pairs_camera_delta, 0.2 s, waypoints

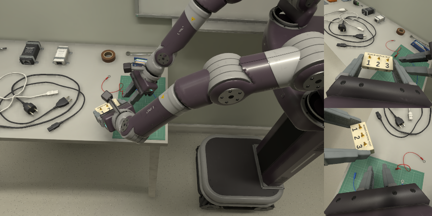R -118 -34 933, -58 59 55, -43 -80 41, 27. L -178 4 871, -49 -23 84, 82 -45 35, 79. Camera 834, 5 -57 -82

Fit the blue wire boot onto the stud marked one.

R: position x=+12 y=+30 z=-14 rotation rx=-4.4 ry=-3.0 rz=+7.9 | L: position x=-4 y=+2 z=-6 rotation rx=-0.3 ry=-0.2 rz=+0.5 grip=-10
